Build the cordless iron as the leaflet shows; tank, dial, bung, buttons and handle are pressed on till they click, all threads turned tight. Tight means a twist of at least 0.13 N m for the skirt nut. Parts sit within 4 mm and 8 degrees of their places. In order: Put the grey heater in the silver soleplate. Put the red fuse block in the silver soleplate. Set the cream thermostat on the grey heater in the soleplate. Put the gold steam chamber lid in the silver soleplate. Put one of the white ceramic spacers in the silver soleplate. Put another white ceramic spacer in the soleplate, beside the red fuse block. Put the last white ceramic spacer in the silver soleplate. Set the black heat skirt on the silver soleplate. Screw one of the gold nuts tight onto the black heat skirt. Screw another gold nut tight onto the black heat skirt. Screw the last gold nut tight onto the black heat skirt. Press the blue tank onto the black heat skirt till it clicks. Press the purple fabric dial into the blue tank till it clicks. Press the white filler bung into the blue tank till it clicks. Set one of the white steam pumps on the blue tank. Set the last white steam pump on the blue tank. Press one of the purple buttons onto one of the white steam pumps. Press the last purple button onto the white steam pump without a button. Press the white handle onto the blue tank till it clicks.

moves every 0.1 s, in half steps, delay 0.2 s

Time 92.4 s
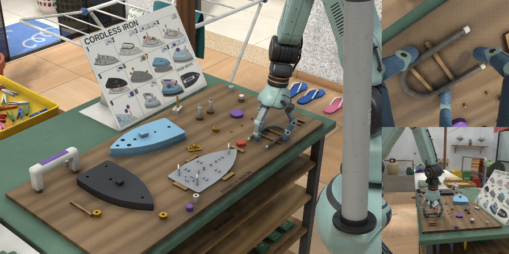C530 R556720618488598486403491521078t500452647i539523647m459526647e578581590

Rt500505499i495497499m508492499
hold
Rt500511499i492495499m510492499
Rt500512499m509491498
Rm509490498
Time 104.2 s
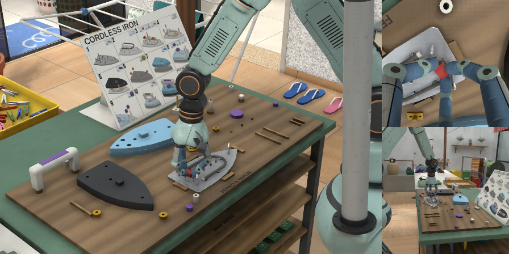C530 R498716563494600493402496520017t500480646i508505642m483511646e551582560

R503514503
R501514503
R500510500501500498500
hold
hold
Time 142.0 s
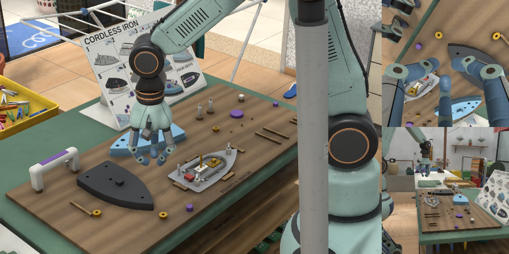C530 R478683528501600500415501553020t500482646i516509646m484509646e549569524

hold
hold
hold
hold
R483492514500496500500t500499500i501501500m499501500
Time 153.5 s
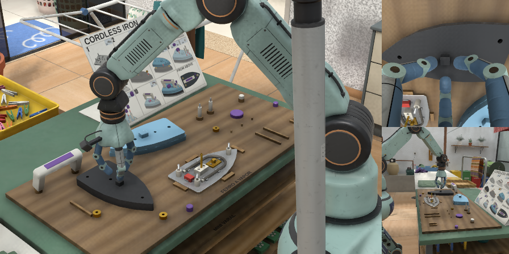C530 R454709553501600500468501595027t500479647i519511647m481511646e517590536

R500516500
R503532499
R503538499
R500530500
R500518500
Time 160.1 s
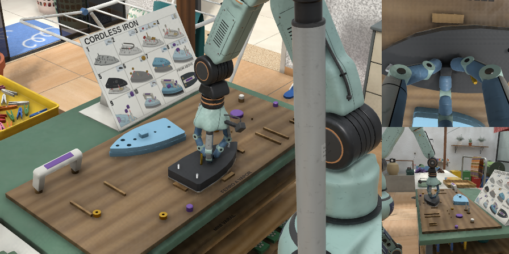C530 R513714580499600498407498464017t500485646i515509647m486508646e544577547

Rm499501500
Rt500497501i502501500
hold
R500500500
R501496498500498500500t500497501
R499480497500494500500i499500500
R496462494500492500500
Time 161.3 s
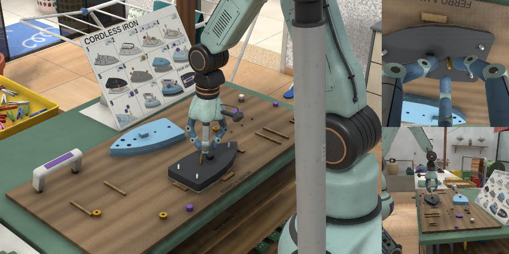C530 R508703571499600498411498454025t500479647i518511646m482510646e549572538

R451492414500482500500
R451502414500482500500
R450508412500482500500
R451518414498484499500
R452526417498484499500
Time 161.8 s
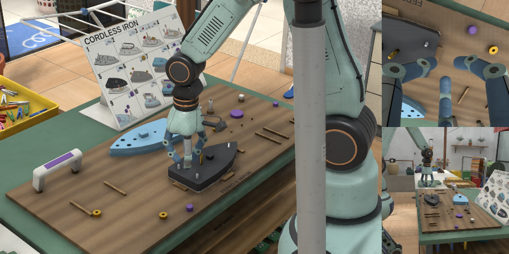C530 R495700549500600500420500440027t500478647i519511646m481511647e548570530

R455540423499482502500
R462552433499482502500
R476556456500486500500
R487548479500490500500
R495528491497494501500
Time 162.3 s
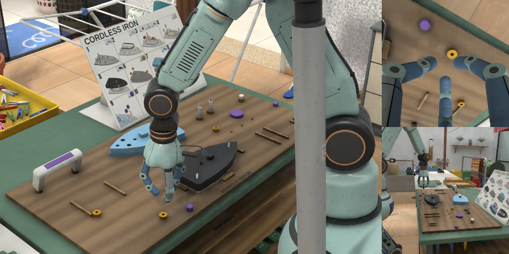C530 R484709529501600500431501428027t500478647i519511646m481511647e536575525

hold
hold
hold
hold
R500516500
R502532501
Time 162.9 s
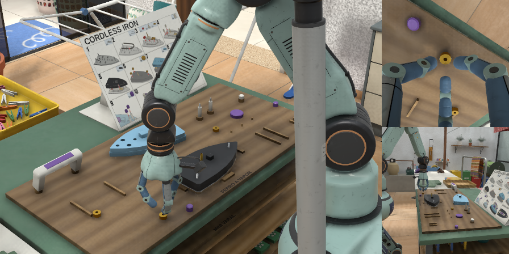C530 R483714527501600500433500425027t500478647i519511646m481511647e530578525

R500536500
R500530500
R500518500
hold
hold
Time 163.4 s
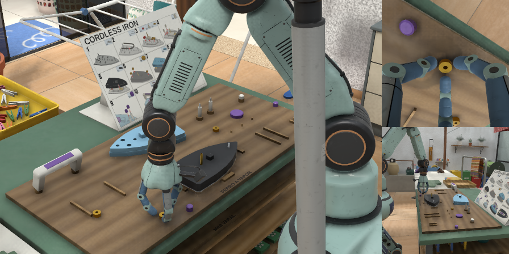C530 R483721527501600499433500426027t500478647i519511646m481511647e524582526

R500500500t500505500i496498500m505497500
hold
Rt500505500i496498500
Rt500505500i496498500m505497500
Rt500505500i496498500m505497500
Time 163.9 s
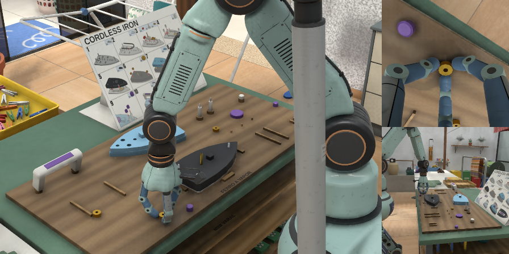C530 R484722527501600500433500425020t500482647i516509646m485509647e524582526

Rt500501499i499499499m502499499
Rt500505497i493496496m507496495
Rt500510494i487492492m513492491
Rt500513494i484491491m516490490
Rt500513494m515491491
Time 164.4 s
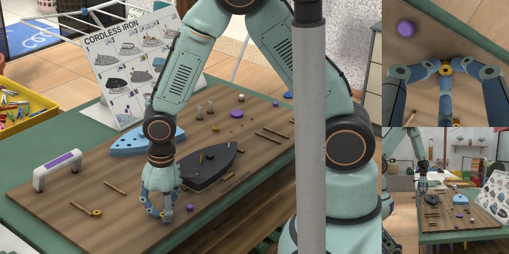C530 R484722527501600500433500425015t500484646i514508646m487507646e524582526

hold
hold
R501478503500478500500
R507456510500452500500
R523446532500432500500
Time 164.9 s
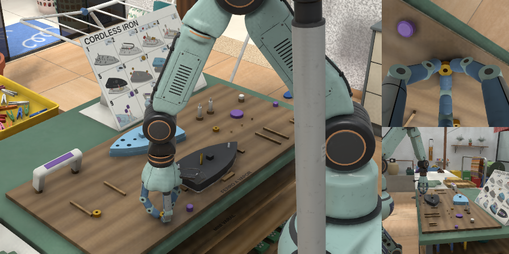C530 R484721527501600499435500424013t500485646i513508646m488507646e524582526

R536446556500420500500
R548458574500412500500
R554474581501412498500i486491492m513490492
R555488584503410499500
R554498581502412501500
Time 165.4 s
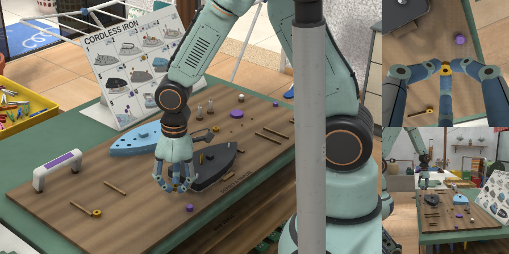C530 R492709540500600499499499400013t500485646i513508646m488508646e538574529

R546504569501426498500
R532506551503444499500
R516504527503468499500
hold
hold
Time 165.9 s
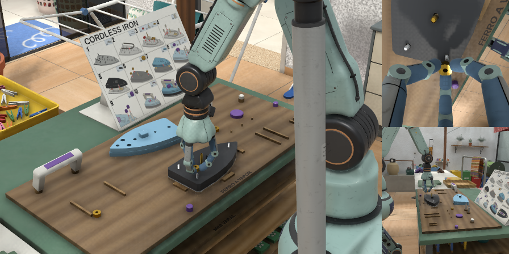C530 R504709558500600499561500421013t500485646i513508646m488507646e545573535

hold
R501506498500500500500
R501512498t500513493i487490492m513490492
R501516498
R500516500
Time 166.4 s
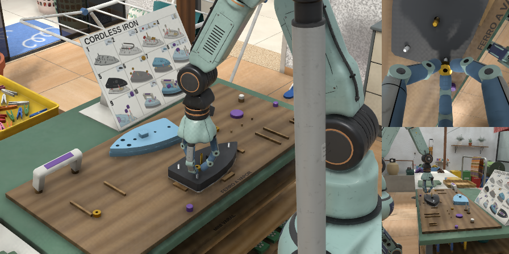C530 R504709558500600500562500422013t500485646i513508646m488507646e544573535

R500516500
R500514500500506500500
R500508500502544501500
R500502500502586501500
R500502500499606502500
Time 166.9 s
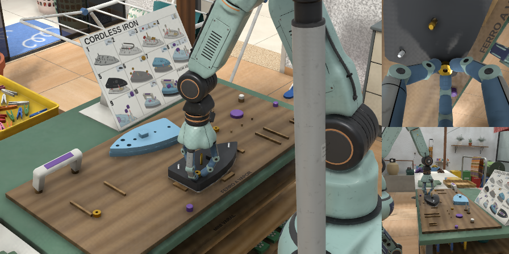C530 R504713558500600500551500414013t500485646i514508646m488508646e541575537

R500502500499608502500
R502502501500608500500i486491492m512489492
R502502501498608499500
R500502500497608501500
R500502500500610500500
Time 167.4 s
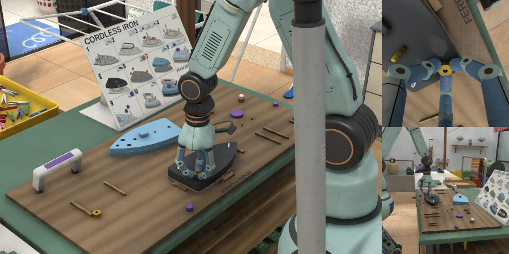C530 R504713558500600500456500410013t500485646i513507646m488507646e541575537

R503502499500608500500
R503502499500608500500
R503502499499610502500
R501502498499608502500
R501502498498610499500m512488492
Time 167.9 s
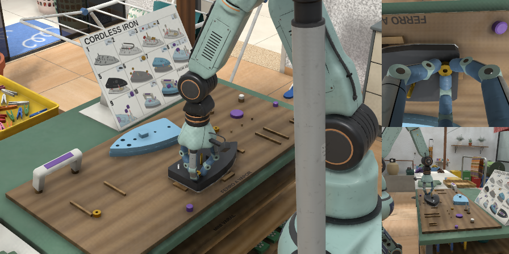C530 R504713558500600500400500491013t500485646i513507646m488507646e541575537

R501502498498608499500
R501502498500608500500
R501502498499608502500
R501502498499608502500
R501502498500608500500
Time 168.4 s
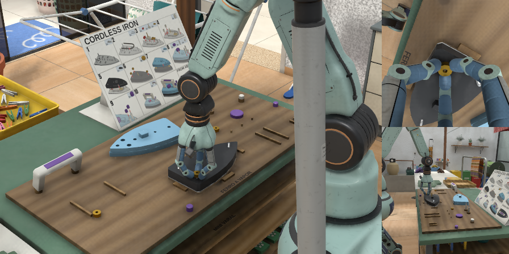C530 R504713558500600500432500573013t500485646i513508646m487507646e541575537

R499502497500608500500
R499502497499610502500
R501502498499610502500
R501502498500610500500
R499502497500610500500
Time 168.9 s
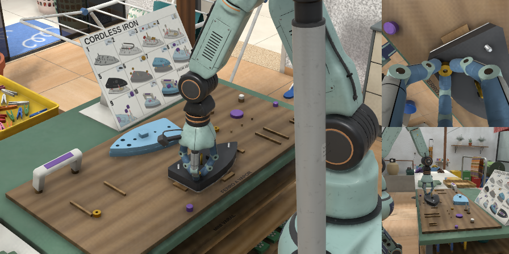C530 R504713558500600500526500597013t500485646i513508646m487507646e541575537

R498502499500608500500
R498502499499608502500
R498502499499608502500
R498502499500610500500
R498502499500602500500t500510496i490492495m510491494
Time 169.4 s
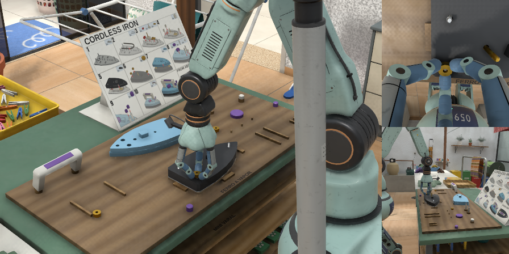C530 R504714558500600500596500529013t500485646i513508646m488507646e541575537

R500502500500562500500t500503498i497497498m503497498
R500502500500524500500t500499500i501501500m499500500
Rt500497500i502502500m497502500
Rt500496500i503502500m496502500
hold
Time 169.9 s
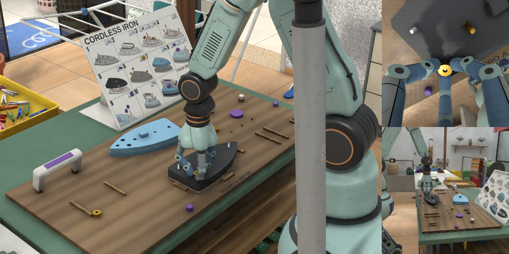C530 R504714558500600500595500470016t500483646i515508646m487508646e541575537

Rm497502500
hold
R500500500500492500500t500499500i501501500m498501500
R500498500500454500500
R500496500500412500500
R500498500500392500500
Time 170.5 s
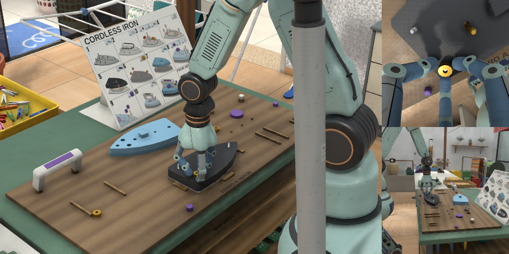C530 R504714558500600500596500472024t500480646i517510646m482510646e541575537

R500500500500390500500i501500500
R500500500500388500500
R500500500500388500500
R500500500501388498500
R500500500501390498500
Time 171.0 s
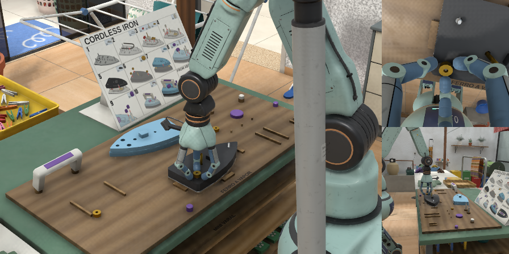C530 R504713558500600500579500561026t500479646i518510646m482510646e541575537

R500500500500388500500
R500500500500388500500
R500500500500388500500
R500500500500388500500
R499500502501390498500
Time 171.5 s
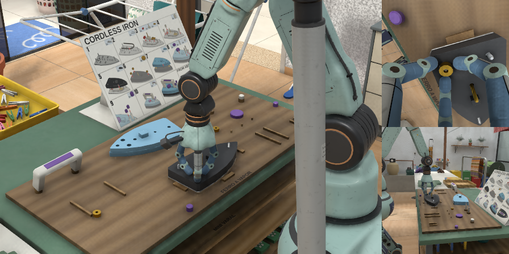C530 R504713558500600500487500599026t500479646i518510646m482510646e541575537

R499500502501390498500
R500500500500388500500
R501500498500388500500
R500500500500388500500
R500500500501388498500
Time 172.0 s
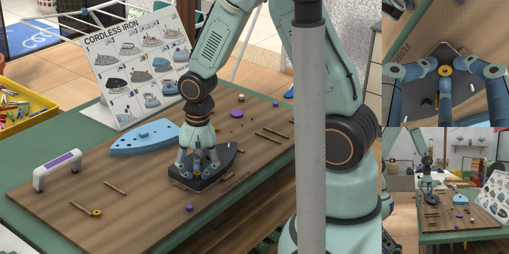C530 R504713558500600500404500529026t500479646i518510646m482510646e541575537

R500500500501388498500
R500500500500388500500
R500500500500388500500
R500500500500390500500
R500500500501388498500
